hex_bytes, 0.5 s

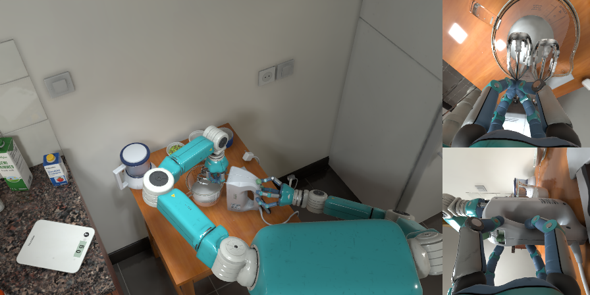R 100 1448 1045, -97 -3 24, -19 72 -67, 54, tips 0 -35 122, 27 0 122, 0 33 122, -41 0 123. L -59 1401 1064, -1 100 -8, -55 6 83, 0, tips 0 6 121, 7 0 122, 0 -7 122, -6 0 122. Base. Camera 1561, -2 75 66, 100 3 0

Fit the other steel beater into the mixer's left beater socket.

800801819800800800AF58008008008008008008008008008008008007B97B2803800800800FFF800800800800800800800800800800800800800800800
